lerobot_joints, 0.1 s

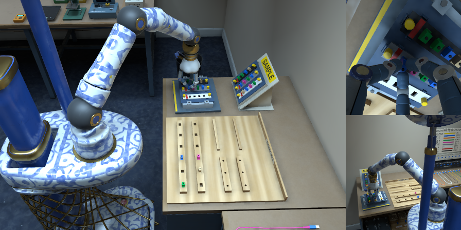R joints -53 43 -10 84 8 54 32, 428 383 78, -1 -2 -100, 99 15 -1, 9, tips 0 -11 146, 11 6 147, -13 6 147. Torso joints 535. Base. Camera 349 -694 962, 0 70 -71, 100 -1 -1
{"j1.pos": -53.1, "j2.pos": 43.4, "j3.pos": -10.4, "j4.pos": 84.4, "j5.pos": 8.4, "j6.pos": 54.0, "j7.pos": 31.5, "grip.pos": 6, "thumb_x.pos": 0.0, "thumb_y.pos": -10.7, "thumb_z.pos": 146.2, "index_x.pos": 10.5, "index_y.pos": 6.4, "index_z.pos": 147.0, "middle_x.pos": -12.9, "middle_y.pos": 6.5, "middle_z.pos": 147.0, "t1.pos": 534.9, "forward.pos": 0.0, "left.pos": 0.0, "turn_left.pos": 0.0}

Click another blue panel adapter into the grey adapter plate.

{"j1.pos": -53.1, "j2.pos": 43.5, "j3.pos": -10.4, "j4.pos": 84.5, "j5.pos": 8.4, "j6.pos": 53.8, "j7.pos": 31.5, "grip.pos": 0, "thumb_x.pos": 0.0, "thumb_y.pos": -4.5, "thumb_z.pos": 143.1, "index_x.pos": 0.2, "index_y.pos": 2.0, "index_z.pos": 142.0, "middle_x.pos": -1.4, "middle_y.pos": 2.2, "middle_z.pos": 141.4, "t1.pos": 534.9, "forward.pos": 0.1, "left.pos": -0.2, "turn_left.pos": 0.0}
